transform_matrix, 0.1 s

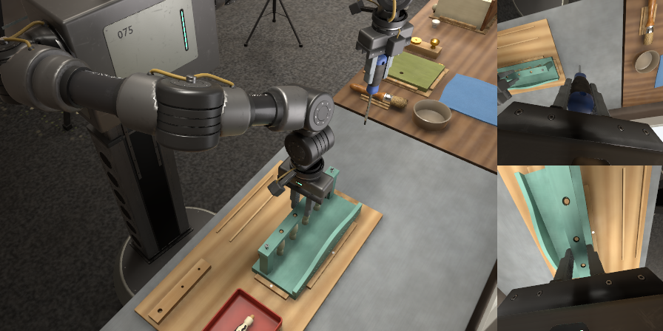R 509 68 123, 0 0 -100, -99 -13 0, 25. L 473 350 321, 0 1 -100, 30 95 1, 32. Base. Camera 860 -433 925, -49 47 -74, 71 71 -2
right matrix: 0.132 -0.991 -0.001 0.509 -0.991 -0.132 0.002 0.068 -0.002 0.001 -1.000 0.123; gripper: 0.025
left matrix: -0.953 0.304 0.000 0.473 0.304 0.953 0.005 0.350 0.002 0.005 -1.000 0.321; gripper: 0.032
base: 0.000 0.000 0.000

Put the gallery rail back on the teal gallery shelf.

right matrix: 0.132 -0.991 0.000 0.509 -0.991 -0.132 0.003 0.068 -0.003 0.000 -1.000 0.123; gripper: 0.044
left matrix: -0.953 0.304 0.000 0.473 0.304 0.953 0.006 0.350 0.001 0.006 -1.000 0.322; gripper: 0.000
